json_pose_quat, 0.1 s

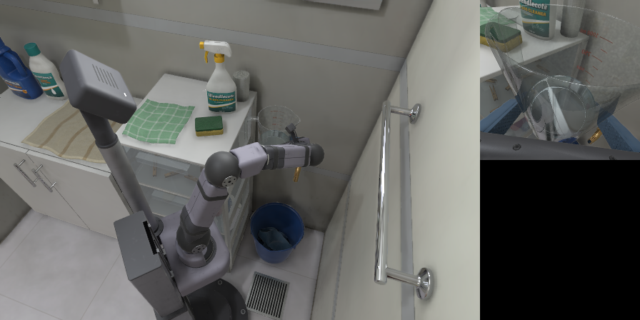R 472 206 1081, 2 79 -61, 100 -4 -1, 121. Camera 4 -448 1950, 28 57 -77, 89 -45 -1
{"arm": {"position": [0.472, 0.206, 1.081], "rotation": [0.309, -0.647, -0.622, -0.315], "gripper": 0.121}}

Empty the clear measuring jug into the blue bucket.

{"arm": {"position": [0.472, 0.205, 1.069], "rotation": [0.310, -0.647, -0.621, -0.315], "gripper": 0.111}}
